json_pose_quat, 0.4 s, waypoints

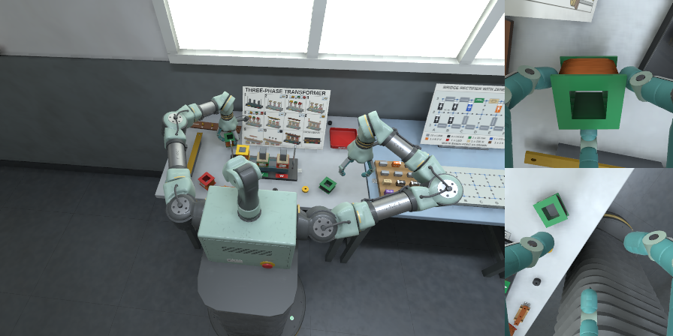R 334 -361 250, 0 0 -100, -100 -1 0, 72, tips 0 -44 147, 38 22 146, -38 22 147. L 613 182 68, 0 0 -100, -68 -73 0, 59, tips 0 39 146, 33 -20 147, -30 -18 146. Base. Camera -364 -79 1175, 58 9 -81, 11 -99 -3
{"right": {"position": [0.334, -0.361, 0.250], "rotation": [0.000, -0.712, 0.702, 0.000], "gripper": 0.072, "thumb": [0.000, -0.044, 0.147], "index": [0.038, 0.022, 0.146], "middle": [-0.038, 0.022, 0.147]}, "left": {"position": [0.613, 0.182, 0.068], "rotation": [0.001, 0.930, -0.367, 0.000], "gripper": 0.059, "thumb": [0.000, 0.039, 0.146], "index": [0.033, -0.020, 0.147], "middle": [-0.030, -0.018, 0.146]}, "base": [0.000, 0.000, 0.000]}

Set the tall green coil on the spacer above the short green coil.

{"right": {"position": [0.333, -0.361, 0.250], "rotation": [0.001, -0.712, 0.702, 0.000], "gripper": 0.073, "middle": [-0.039, 0.022, 0.147]}, "left": {"position": [0.597, 0.138, 0.158], "rotation": [0.000, 0.989, -0.151, 0.000], "gripper": 0.044, "thumb": [0.000, 0.024, 0.142], "index": [0.017, -0.006, 0.141], "middle": [-0.017, -0.010, 0.142]}}
